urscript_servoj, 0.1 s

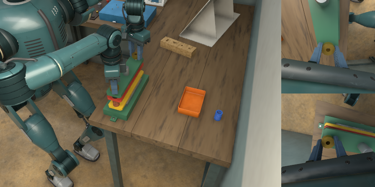R joints 104 12 -95 97 -76 86 46, 398 21 144, -1 0 -100, -62 79 1, 31. L joints 111 60 -101 127 -77 89 -31, 353 222 143, -1 -1 -100, -99 12 1, 31. Torso joints 319. Base. Camera 845 -474 765, -40 59 -70, 84 55 -2
servoj([1.8129, 0.2167, -1.6572, 1.6997, -1.3319, 1.5077, 0.7981]) # right
rq_move(184) # right
servoj([1.9288, 1.0460, -1.7662, 2.2102, -1.3501, 1.5568, -0.5430]) # left
rq_move(184) # left
set_torso([0.319])
set_base([0.000, 0.000, 0.0000])

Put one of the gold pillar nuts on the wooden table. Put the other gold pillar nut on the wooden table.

servoj([1.7898, 0.2277, -1.6362, 1.7063, -1.3507, 1.5223, 0.3198]) # right
rq_move(204) # right
servoj([1.9541, 1.0342, -1.7978, 2.2037, -1.3389, 1.5460, -0.0647]) # left
rq_move(204) # left
set_base([0.000, 0.000, -0.0005])
